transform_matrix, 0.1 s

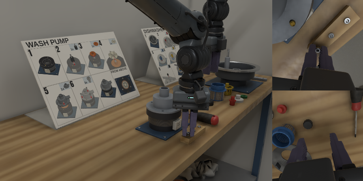R 390 -213 149, 0 0 -100, 10 99 0, 46. L 314 72 36, 0 0 -100, -86 -52 0, 10. Base. Camera -4 689 374, 61 -73 -31, -77 -64 0
right matrix: -0.995 0.103 0.000 0.390 0.103 0.995 0.005 -0.213 0.001 0.005 -1.000 0.149; gripper: 0.046
left matrix: 0.518 -0.856 0.000 0.314 -0.856 -0.518 0.000 0.072 0.000 0.000 -1.000 0.036; gripper: 0.010
base: 0.000 0.000 0.000

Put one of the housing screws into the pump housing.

right matrix: -0.995 0.103 0.000 0.390 0.103 0.995 0.005 -0.213 0.001 0.005 -1.000 0.150
left matrix: 0.518 -0.855 0.000 0.319 -0.855 -0.518 0.001 0.074 0.000 -0.001 -1.000 0.070; gripper: 0.000
